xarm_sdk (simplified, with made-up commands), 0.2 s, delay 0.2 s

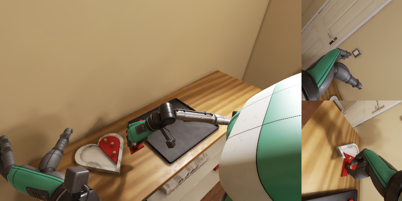R 454 -282 101, 25 -28 -93, 75 66 0, 1, tips 15 36 124, 16 61 125, 7 44 64, -10 41 58, -22 41 52. L 518 43 439, 61 -79 3, -79 -61 -4, 96, tips 15 12 123, 21 -106 124, 4 -106 125, -13 -107 122, -28 -104 102. Base. Camera 211 227 748, 27 -76 -60, -94 -35 3
right.set_servo_cartesian([453.7, -282.5, 101.0, 179.9, 22.0, 131.3])
right.set_gripper_position(10)
right.move_thumb(15.3, 36.3, 123.9)
right.move_index(15.9, 60.6, 125.4)
right.move_middle(6.9, 44.4, 64.0)
right.move_ring(-10.0, 41.4, 57.8)
right.move_little(-21.8, 40.9, 52.4)
left.set_servo_cartesian([518.3, 43.1, 439.1, -53.8, -87.0, -178.5])
left.set_gripper_position(850)
left.move_thumb(15.1, 12.0, 123.1)
left.move_index(21.1, -105.6, 124.2)
left.move_middle(4.0, -106.2, 125.3)
left.move_ring(-12.6, -106.9, 121.5)
left.move_little(-28.1, -104.4, 102.2)
base.move(0.0, 0.0, 0.0)

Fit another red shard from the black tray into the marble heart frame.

right.set_servo_cartesian([489.6, -252.5, 99.2, 179.7, 22.0, 112.3])
right.set_gripper_position(2)
right.move_thumb(15.9, 41.8, 122.5)
right.move_index(16.8, 54.7, 123.6)
right.move_middle(6.9, 44.4, 63.9)
right.move_ring(-10.1, 41.6, 57.6)
right.move_little(-21.4, 40.9, 52.3)
left.set_servo_cartesian([518.3, 43.3, 439.1, -53.5, -87.0, -178.9])
base.move(0.0, 0.1, 0.0)
